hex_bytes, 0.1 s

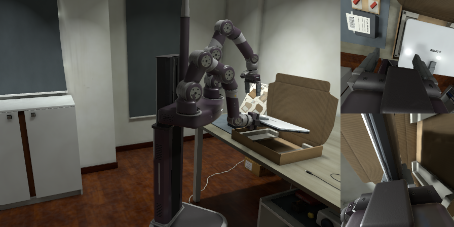R 562 492 1559, 91 18 38, -16 98 -9, 29. L 537 361 1768, 13 99 6, 41 0 -91, 94. Base. Camera 662, 0 27 96, 100 -1 0

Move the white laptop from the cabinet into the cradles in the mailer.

81D86E85874C80D7E9FFF80080080080080080000E800800800
